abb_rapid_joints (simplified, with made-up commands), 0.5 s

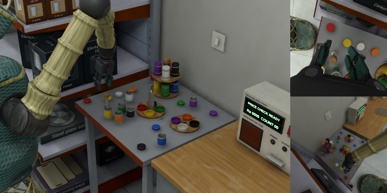R joints 150 12 28 120 -22 -33 -45, 614 -22 133, 3 22 -97, 99 -14 0, 51. Torso joints 565. Base. Camera -626 -1546 1223, 61 60 -51, 70 -71 1
MoveAbsJ [149.9,12.3,27.9,119.9,-22.4,-33.0,-44.7], v10, fine, tool0;
g_MoveTo 51.4;
Set_torso [564.7];
Set_base [0.0,0.0,0.0];

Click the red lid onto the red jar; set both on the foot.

MoveAbsJ [147.4,-1.2,32.6,119.1,-25.6,-32.8,-31.3], v300, fine, tool0;
g_MoveTo 55.4;
